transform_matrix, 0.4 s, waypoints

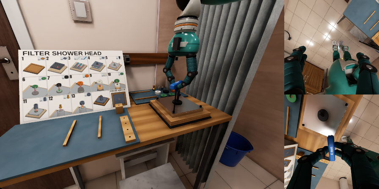R 279 -405 157, 1 1 -100, -99 11 -1, 10, tips 0 -14 145, 12 13 146, -12 14 146. L 342 184 389, 0 0 -100, 0 -100 0, 126, tips 0 75 145, 12 -74 147, -12 -74 147. Base. Head -52 22. Camera 165 -73 250, 58 -73 -37, -78 -62 0
right matrix: -0.112 -0.994 0.015 0.279 -0.994 0.113 0.015 -0.405 -0.016 -0.013 -1.000 0.157; gripper: 0.010; thumb: 0.000 -0.014 0.145; index: 0.012 0.013 0.146; middle: -0.012 0.014 0.146
left matrix: 1.000 -0.001 -0.004 0.342 -0.001 -1.000 0.000 0.184 -0.004 0.000 -1.000 0.389; gripper: 0.126; thumb: 0.000 0.075 0.145; index: 0.012 -0.074 0.147; middle: -0.012 -0.074 0.147
base: 0.000 0.000 0.000
head: -0.900 0.383

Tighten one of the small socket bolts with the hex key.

right matrix: -0.113 -0.994 0.015 0.279 -0.993 0.113 0.015 -0.404 -0.016 -0.013 -1.000 0.156; gripper: 0.000; thumb: 0.000 0.005 0.137; index: 0.012 -0.004 0.138; middle: -0.012 -0.002 0.140
left matrix: 1.000 0.000 -0.004 0.342 0.000 -1.000 0.000 0.184 -0.004 0.000 -1.000 0.389
